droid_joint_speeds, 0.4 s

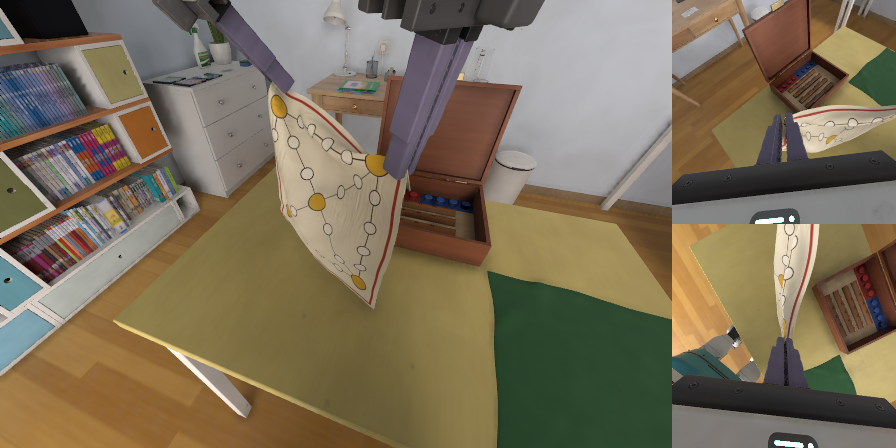R joints 129 27 -85 96 -58 99 39, 389 -67 307, 14 10 -98, 58 -82 0, 2. L joints 105 31 -65 73 100 -85 -7, 592 84 338, 37 -53 -76, -82 -57 0, 8. Torso joints 217. Base. Head 0 42. Camera 154 0 433, 74 0 -67, 0 -100 0

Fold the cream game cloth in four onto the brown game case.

[-0.04, 0.09, -0.02, 0.02, -0.05, 0.01, -0.08, 1.00, -0.01, -0.18, -0.05, -0.17, -0.07, 0.04, -0.02, 0.96, 0.000, 0.000, 0.000, 0.000, 0.00, 0.00]
